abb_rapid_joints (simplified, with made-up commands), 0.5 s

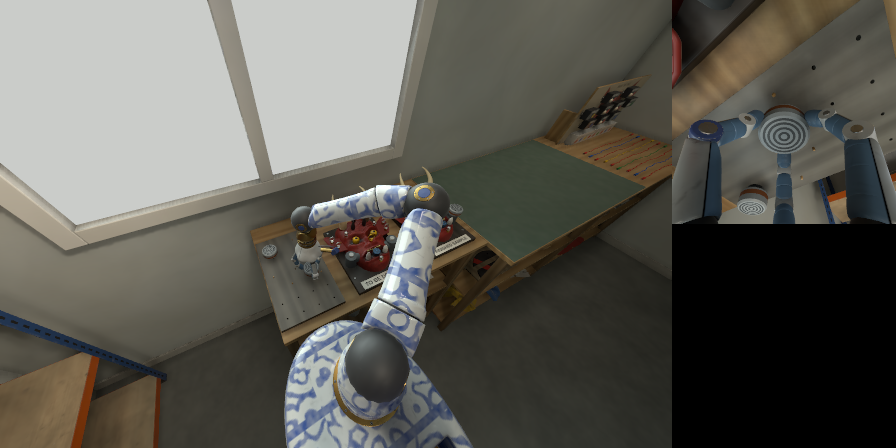R joints -120 -65 -104 121 -75 67 -59, 450 -31 908, 0 0 -100, -39 92 0, 52, tips 0 -34 146, 29 17 146, -29 17 146. Torso joints 586. Base. Camera 11 112 1611, 60 -34 -72, -49 -87 0
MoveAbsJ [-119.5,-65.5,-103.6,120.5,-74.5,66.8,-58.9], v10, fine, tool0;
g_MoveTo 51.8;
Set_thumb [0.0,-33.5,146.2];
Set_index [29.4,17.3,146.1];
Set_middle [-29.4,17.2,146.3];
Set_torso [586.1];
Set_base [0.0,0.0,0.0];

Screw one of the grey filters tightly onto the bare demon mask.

MoveAbsJ [-106.3,-64.2,-93.1,120.0,-68.8,74.6,-86.9], v200, fine, tool0;
g_MoveTo 37.3;
Set_thumb [0.0,-22.7,142.7];
Set_index [16.6,9.7,141.5];
Set_middle [-15.8,8.4,141.6];
Set_base [0.2,-0.2,0.0];
